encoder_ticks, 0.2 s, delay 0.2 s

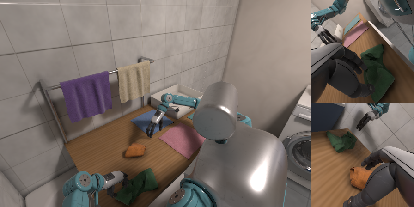R joints 86 41 -63 97 109 -70 -42, 514 -89 118, -1 19 -98, -3 98 19, 88, tips 15 -4 124, 21 98 125, 4 99 125. L joints 56 79 -38 117 123 -73 -60, 403 274 98, 0 -13 -99, 1 99 -13, 37, tips 15 -21 125, 21 -73 126, 4 -72 125. Torso joints 185. Base. Camera 30 456 762, 57 -64 -51, -75 -66 -1
3027,2514,1334,3152,3288,1255,1574,88,15,-4,124,21,98,125,4,99,125,2686,2952,1618,3383,3446,1216,1367,37,15,-21,125,21,-73,126,4,-72,125,185,0,0,2048

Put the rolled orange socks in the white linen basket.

3037,2347,1322,2926,3339,1203,1395,88,15,-4,124,21,98,125,4,98,125,2685,2952,1618,3382,3447,1217,1366,37,15,-21,125,21,-73,126,4,-72,125,185,0,0,2048
